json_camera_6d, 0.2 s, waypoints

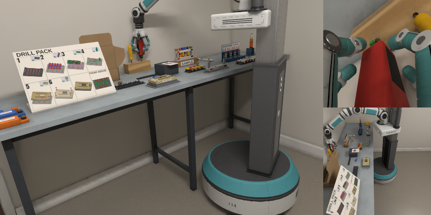R -149 -421 1800, 5 91 42, -59 -31 75, 71, tips 0 -36 146, 36 -13 146, 28 38 147, -28 38 147, -37 -13 146. Base. Camera 1183, -8 -94 -34
{"arm": {"position": [-0.149, -0.421, 1.800], "rotation": [-0.808, 0.280, -0.518, -0.587, -0.312, 0.747], "gripper": 0.071, "thumb": [0.000, -0.036, 0.146], "index": [0.036, -0.013, 0.146], "middle": [0.028, 0.038, 0.147], "ring": [-0.028, 0.038, 0.147], "little": [-0.037, -0.013, 0.146]}, "base": [0.000, 0.000, 0.000]}

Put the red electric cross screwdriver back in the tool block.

{"arm": {"position": [-0.148, -0.421, 1.801], "rotation": [-0.808, 0.282, -0.516, -0.587, -0.316, 0.746], "gripper": 0.091, "thumb": [0.000, -0.047, 0.146], "index": [0.046, -0.015, 0.146], "middle": [0.034, 0.046, 0.147], "ring": [-0.034, 0.047, 0.147], "little": [-0.047, -0.016, 0.146]}, "base": [0.000, 0.000, 0.000]}
